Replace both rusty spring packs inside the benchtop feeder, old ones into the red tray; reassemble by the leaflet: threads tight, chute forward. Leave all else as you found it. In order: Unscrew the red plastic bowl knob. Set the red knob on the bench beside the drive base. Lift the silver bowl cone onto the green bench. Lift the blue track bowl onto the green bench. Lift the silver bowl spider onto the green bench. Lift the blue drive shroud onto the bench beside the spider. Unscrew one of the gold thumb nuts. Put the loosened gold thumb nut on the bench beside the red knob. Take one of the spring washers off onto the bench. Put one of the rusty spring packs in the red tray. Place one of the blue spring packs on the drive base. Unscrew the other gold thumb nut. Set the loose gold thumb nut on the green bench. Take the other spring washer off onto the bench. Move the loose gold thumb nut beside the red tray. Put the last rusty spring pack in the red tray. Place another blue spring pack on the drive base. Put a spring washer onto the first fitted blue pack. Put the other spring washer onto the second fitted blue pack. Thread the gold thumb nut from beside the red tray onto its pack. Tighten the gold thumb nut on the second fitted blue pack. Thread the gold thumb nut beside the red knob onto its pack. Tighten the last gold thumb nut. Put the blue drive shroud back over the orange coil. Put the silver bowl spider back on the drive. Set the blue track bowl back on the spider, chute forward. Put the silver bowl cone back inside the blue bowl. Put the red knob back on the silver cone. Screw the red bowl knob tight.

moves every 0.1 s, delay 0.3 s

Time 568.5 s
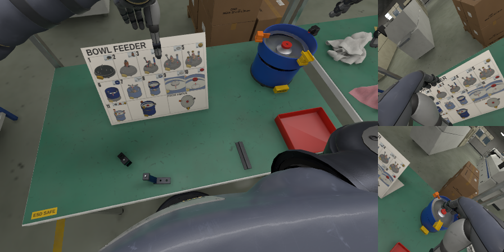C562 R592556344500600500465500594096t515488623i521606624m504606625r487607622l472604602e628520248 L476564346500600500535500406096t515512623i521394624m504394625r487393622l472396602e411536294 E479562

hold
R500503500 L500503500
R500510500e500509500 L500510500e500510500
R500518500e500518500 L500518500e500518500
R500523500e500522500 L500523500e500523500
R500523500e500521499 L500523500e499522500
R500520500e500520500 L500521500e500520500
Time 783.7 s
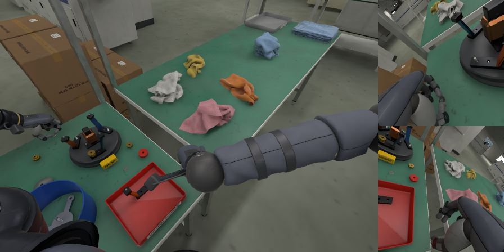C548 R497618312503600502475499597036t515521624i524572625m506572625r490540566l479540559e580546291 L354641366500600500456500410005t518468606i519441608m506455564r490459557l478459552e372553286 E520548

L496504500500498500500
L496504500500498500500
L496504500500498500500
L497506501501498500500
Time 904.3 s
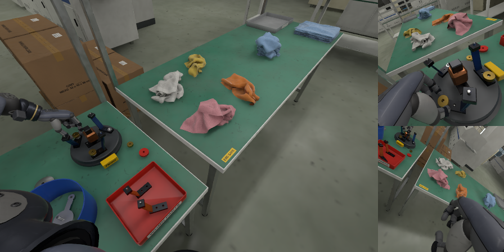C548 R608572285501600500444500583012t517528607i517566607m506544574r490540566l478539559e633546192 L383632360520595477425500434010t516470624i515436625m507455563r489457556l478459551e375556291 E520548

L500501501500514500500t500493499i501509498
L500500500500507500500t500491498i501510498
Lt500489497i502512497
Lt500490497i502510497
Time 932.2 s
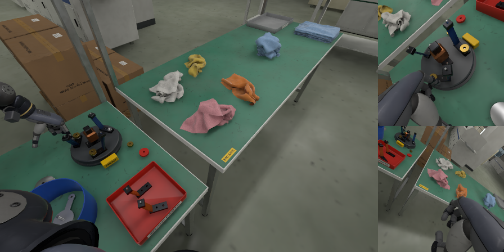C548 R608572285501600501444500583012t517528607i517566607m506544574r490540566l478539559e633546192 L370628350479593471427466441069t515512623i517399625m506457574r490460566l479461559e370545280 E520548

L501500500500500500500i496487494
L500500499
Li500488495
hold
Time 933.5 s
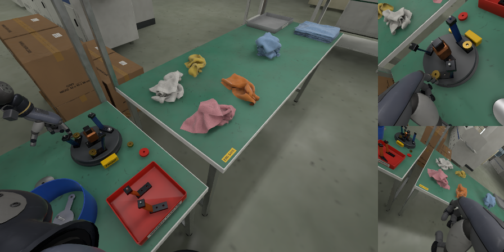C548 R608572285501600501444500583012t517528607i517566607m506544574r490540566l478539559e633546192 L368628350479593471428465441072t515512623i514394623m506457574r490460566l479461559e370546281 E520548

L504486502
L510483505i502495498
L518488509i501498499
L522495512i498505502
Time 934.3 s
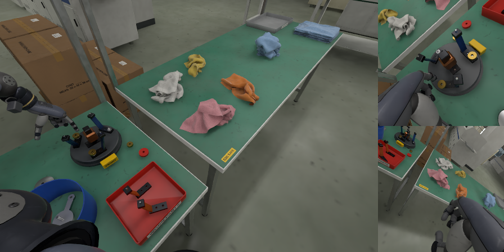C548 R608572285501600500444500583012t517528607i517566607m506544574r490540566l478539559e632546192 L376623355479594472427466440073t515512623i516391622m506457574r490460566l479461559e370546281 E520548

hold
R500500499 L500500500
hold
hold
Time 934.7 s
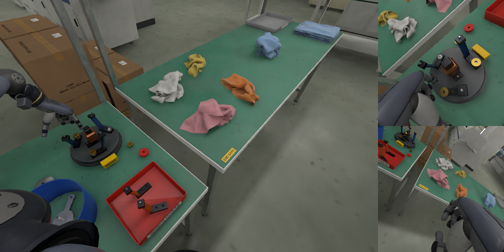C548 R608572285501600500444500583012t517528607i517566607m506544574r490540566l478539559e632546192 L379622357480594472427467440072t515512623i516394624m506457574r490460566l479461559e370547282 E520548

L500501501
hold
L500501500
hold
hold
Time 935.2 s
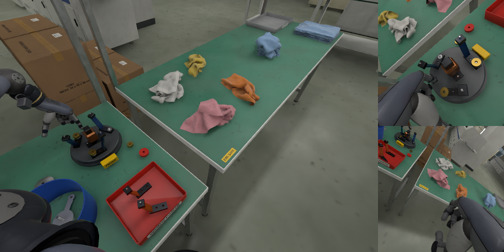C548 R608572285501600500444500583012t517528607i517566607m506544574r490540566l478539559e632546192 L379622357480594472427467440072t515512623i516394624m506457574r490460566l479461559e370547283 E520548

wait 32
L499505499
L498511498499500500500
L498513498
L499512500
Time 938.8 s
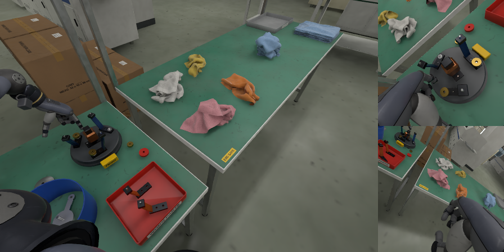C548 R608572285501600500444500583012t517528607i517566607m506544574r490540566l478539559e632546192 L379623357480594473427467440072t515512623i516394624m506457574r490460566l479461559e370547283 E520548

L500507500
hold
hold
hold
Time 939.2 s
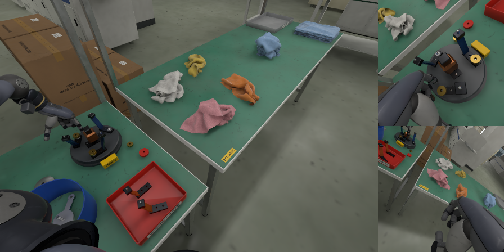C548 R608572285501600500444500583012t517528607i517566607m506544574r490540566l478539559e633546191 L378628356480594471427466440072t515512623i516394624m506457574r490460566l479461559e371549284 E520548

hold
hold
L500499500
hold
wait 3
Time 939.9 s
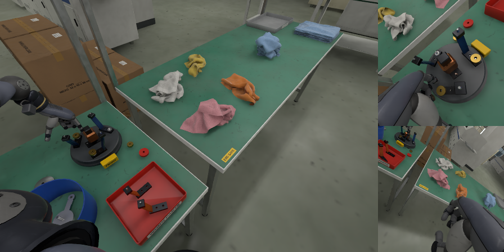C548 R608572285501600500444500583012t517528607i517566607m506544574r490540566l478539559e632546192 L378628356480594472427466440072t515512623i516394624m506457574r490460566l479461559e371548284 E520548

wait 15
L500500490
L499501481
L494501480
L489500486
L486500494
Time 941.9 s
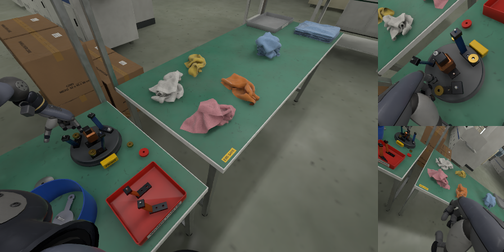C548 R608572285501600500444500583012t517528607i517566607m506544574r490540566l478539559e632546191 L378628352479594472427466440072t515512623i516394624m506457574r490460566l479461559e370546281 E520548

L485501500
L485500506i497502500
L486500511i496503501
L490500511i492503500
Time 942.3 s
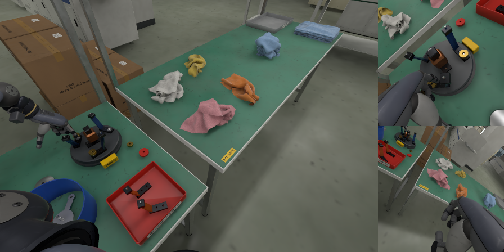C548 R608572285500600501444500583012t517528607i517566607m506544574r490540566l478539559e632546192 L373628349480594472427466441073t515512623i519392623m506457574r490460566l479461559e369544279 E520548

Li488501499
hold
Li495494497
Li497493497
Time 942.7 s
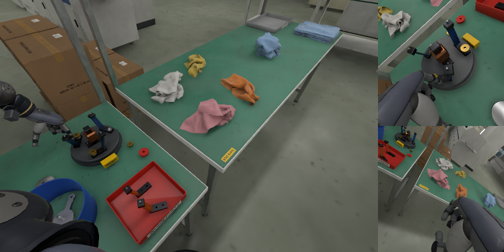C548 R608572285501600501444500583012t517528607i517566607m506544574r490540566l478539559e633546192 L369628351479594471426466441069t515512623i516400625m506457574r490460566l479461559e370546281 E520548

Li499492497
Li501493498
Li502494498
L502500503i502496499
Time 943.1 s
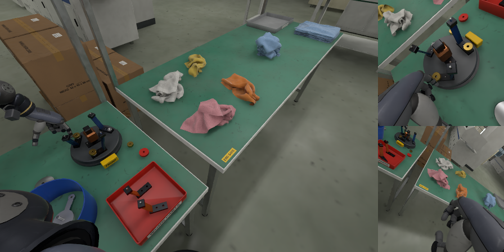C548 R608572285501600501444500583012t517528607i517566607m506544574r490540566l478539559e632546192 L369628351479594471427466441069t515512623i511399624m506457574r490460566l479461559e370546281 E520548

L502499505i503497500
R501500500 L503499507i503498500
L503500508i502498500
L504500507i501497499
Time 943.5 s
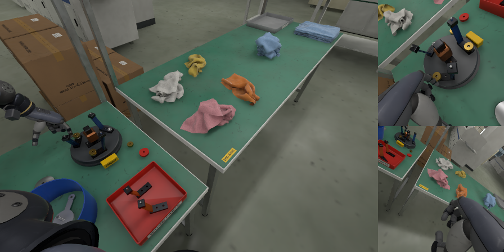C548 R608572285501600501444500583012t517528607i517566607m506544574r490540566l478539559e633546192 L369628352479594471427466440069t515512623i514401624m506457574r490460566l479461559e370546281 E520548

L505499506i501496499
L506499506i501496499
L507499505i501496499
L508499504i501496500
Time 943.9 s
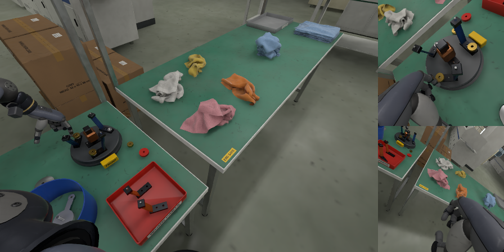C548 R608572285501600500444500583012t517528607i517566607m506544574r490540566l478539559e633546192 L370628354479594471428466440066t515512623i515405626m506457574r490460566l479461559e371548283 E520548

L509500502
L510500501i502495500
L510499499
L510499498i503493499
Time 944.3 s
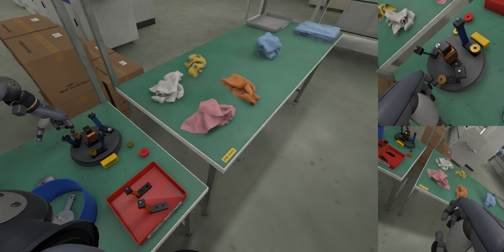C548 R608572285501600500444500583012t517528607i517566607m506544574r490540566l478539559e633546192 L372628356479594472428466440065t515512623i514408626m506457574r490460566l479461559e371548284 E520548

L511500496i504492499
L501499499500500500500i506491498
L500499501
L503499501499502499500i507492498
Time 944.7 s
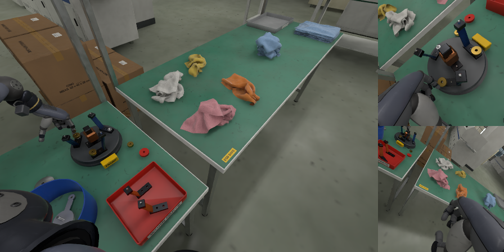C548 R608572285501600500444500583012t517528607i517566607m506544574r490540566l478539559e633546191 L373628355479594472429466439065t515512623i512408626m506457574r490460566l479461559e371548283 E520548

Li505494499
hold
Li505499501
Li504501501
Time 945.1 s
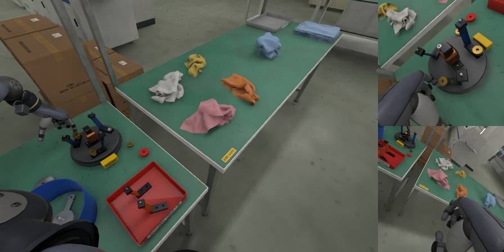C548 R608572285501600500444500583012t517528607i517566607m506544574r490540566l478539559e633546191 L372628356479594472429466439068t515512623i516401625m506457574r490460566l479461559e371548284 E520548

Li504503501
Li503504501
L502500497i503505501
L502500498499502500500i503505502
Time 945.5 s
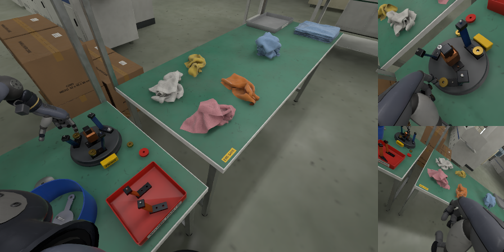C548 R608572285501600500444500583012t517528607i517566607m506544574r490540566l478539559e633546191 L373628356479594472429466439069t515512623i516400625m506457574r490460566l479461559e371548284 E520548

L501499499499503499500i503506502
L501496501499504499500i503506502
L502490500i503506501
L506484497
L514486494i501504501
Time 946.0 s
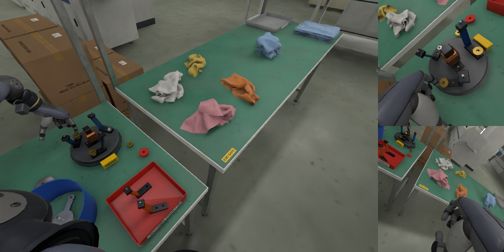C548 R608572285501600500444500583012t517528607i517566607m506544574r490540566l478539559e633546191 L373627357479594472427466440068t515512623i516402626m506457574r490460566l479461559e371549284 E520548

L519492494i498493499
L514498497i497489497
Li497489497
hold
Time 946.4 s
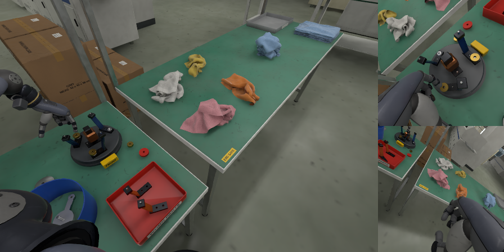C548 R608572285501600501444500583012t517528607i517566607m506544574r490540566l478539559e632546192 L378622356479594472426466442066t515512623i518406627m506457574r490460566l479461559e370547283 E520548

hold
hold
hold
hold
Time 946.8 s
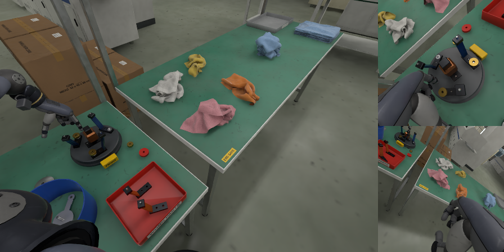C548 R608572285501600500444500583012t517528607i517566607m506544574r490540566l478539559e633546191 L379622355479594472426466442072t515512623i515394624m506457574r490460566l479461559e370547282 E520548

hold
hold
hold
hold
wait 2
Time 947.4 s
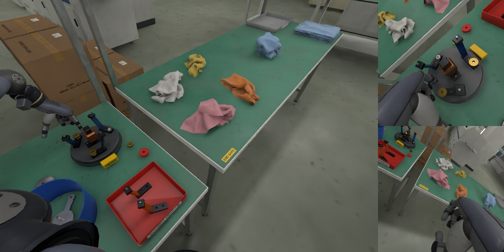C548 R608572285501600500444500583012t517528607i517566607m506544574r490540566l478539559e632546192 L379622355479594472426466442071t515512623i515395624m506457574r490460566l479461559e370547282 E520548

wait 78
L498505501500499500500
L496511502
L497513501500499500500
L499512500
L500507500
hold
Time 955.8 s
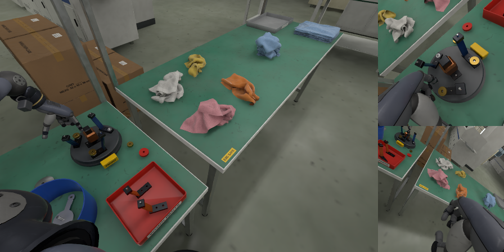C548 R608572285501600500444500583012t517528607i517566607m506544574r490540566l478539559e632546192 L378625356479594472427466441071t515512623i515395624m506457574r490460566l479461559e371548283 E520548

hold
hold
hold
hold
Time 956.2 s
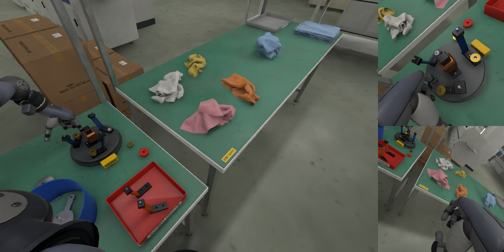C548 R608572285501600500444500583012t517528607i517566607m506544574r490540566l478539559e633546192 L378628356479594472427466441071t515512623i515395624m506457574r490460566l479461559e371548284 E520548

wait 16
L500500497
L500500495
L500501494
L500501494
L499501494
L498500495
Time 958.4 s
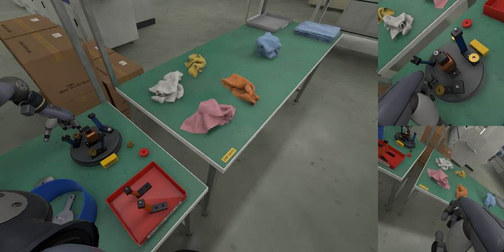C548 R608572285501600500444500583012t517528607i517566607m506544574r490540566l478539559e633546192 L378628355479594472427466441071t515512623i515395624m506457574r490460566l479461559e370547283 E520548

L498500495
L498500495
L497500495
L496500494
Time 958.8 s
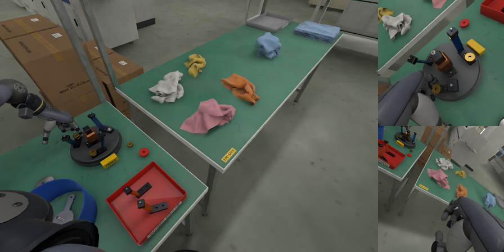C548 R608572285501600500444500583012t517528607i517566607m506544574r490540566l478539559e632546192 L377628352479594472427466441072t515512623i515394624m506457574r490460566l479461559e370545281 E520548

L496500494
L496500495
L495500496i499504501
L494500497
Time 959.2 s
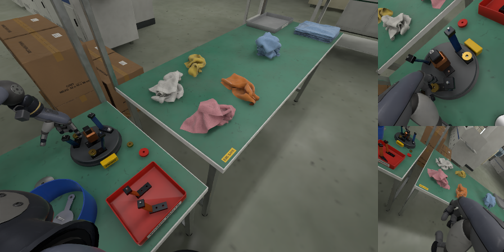C548 R608572285501600500444500583012t517528607i517566607m506544574r490540566l478539559e632546191 L376628350479594472427466441073t515512623i516392623m506457574r490460566l479461559e369544279 E520548

L493500499i498504501
L493500500
L492500501
L492500502i496504501
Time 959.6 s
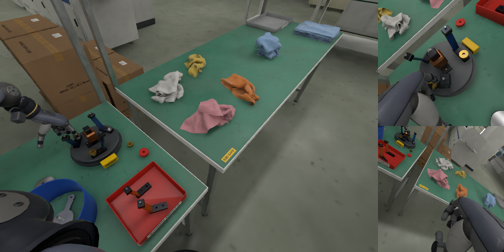C548 R608572285501600500444500583012t517528607i517566607m506544574r490540566l478539559e632546192 L375628348480594472427466441072t515512623i517393623m506457574r490460566l479461559e369543279 E520548

L492500504
L492500505i495505501
L492500507
L500501500500500500500
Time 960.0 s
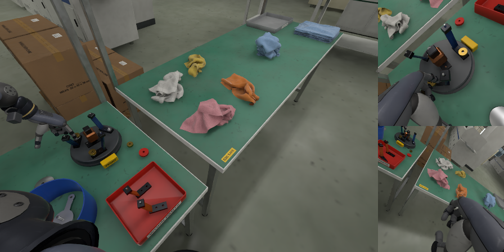C548 R608572285500600501444500583012t517528607i517566607m506544574r490540566l478539559e632546192 L373628348480594471426466442072t515512623i519393624m506457574r490460566l479461559e369544280 E520548

Li491502499
Li492502499
Li493502499
L499501502i493503500
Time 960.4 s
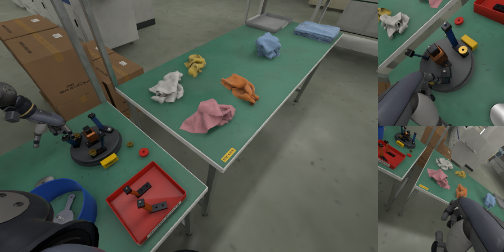C548 R608572285501600501444500583012t517528607i517566607m506544574r490540566l478539559e632546192 L372628348479594471425466444070t515512623i517397625m506457574r490460566l479461559e369544280 E520548

Li494504500
Li495505501
Li495506501
Li495507501
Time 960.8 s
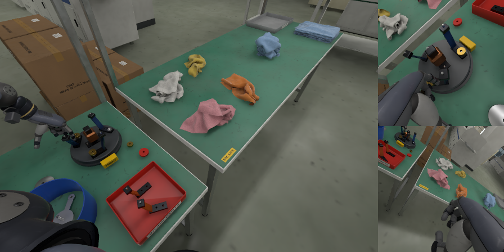C548 R608572285500600501444500583012t517528607i517566607m506544574r490540566l478539559e632546192 L373628348480594471425466444070t515512623i515398624m506457574r490460566l479461559e369544280 E520548

Li496507501
L497500500501496501500
L499498497501495502500i501495499
L501491497i503490498
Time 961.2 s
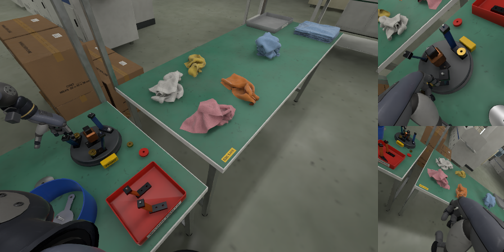C548 R608572285500600501444500583012t517528607i517566607m506544574r490540566l478539559e632546192 L373628348480594471425466443068t515512623i513402625m506457574r490460566l479461559e369544280 E520548

L503485501i504490498
L506487509i503494499
L508493516
L510497520
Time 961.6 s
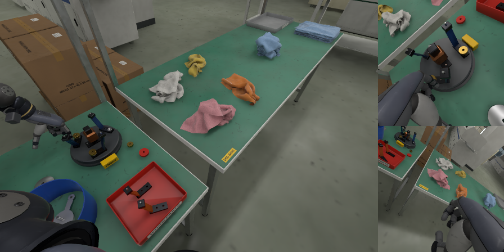C548 R608572285501600500444500583012t517528607i517566607m506544574r490540566l478539559e633546192 L372626348479593471428465440070t515512623i513399624m506457574r490460566l479461559e369541277 E520548

L511498521
L508499514
L503500505501500500500
hold
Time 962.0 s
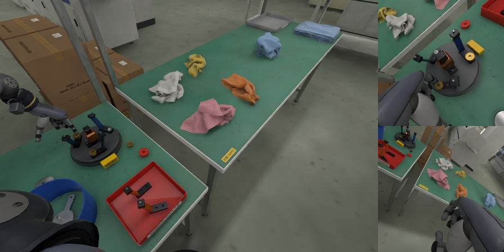C548 R608572285501600500444500583012t517528607i517566607m506544574r490540566l478539559e633546191 L376623354479593471428465440072t515512623i515394624m506457574r490460566l479461559e370546282 E520548

hold
L500500499
hold
hold
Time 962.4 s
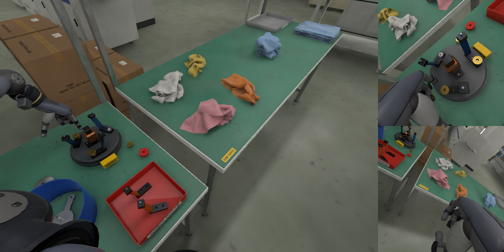C548 R608572285501600500444500583012t517528607i517566607m506544574r490540566l478539559e632546192 L377623357479594472428466439071t515512623i515395624m506457574r490460566l479461559e370547283 E520548

hold
hold
hold
hold
hold
